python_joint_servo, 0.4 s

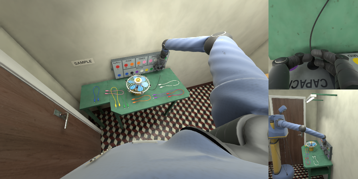R joints 87 41 -116 60 -57 8 27, 957 -524 71, 14 0 -99, 7 100 1, 0, tips 0 -14 158, 15 3 160, -15 13 161. Torso joints 860. Base. Head -12 53. Camera 132 -24 848, 59 -13 -80, -22 -98 0
arm.servo_j([1.516, 0.719, -2.024, 1.042, -0.987, 0.140, 0.475])
arm.gripper.move(0.000)
arm.move_thumb(0.000, -0.014, 0.158)
arm.move_index(0.015, 0.003, 0.160)
arm.move_middle(-0.015, 0.013, 0.161)
torso.move(0.860)
base.move(0.000, 0.000, 0.000)
head.move(-0.218, 0.918)

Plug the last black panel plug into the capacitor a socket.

arm.servo_j([1.516, 0.720, -2.024, 1.043, -0.988, 0.140, 0.476])
arm.gripper.move(0.019)
arm.move_thumb(0.000, -0.022, 0.158)
arm.move_index(0.015, 0.021, 0.160)
arm.move_middle(-0.015, 0.021, 0.160)
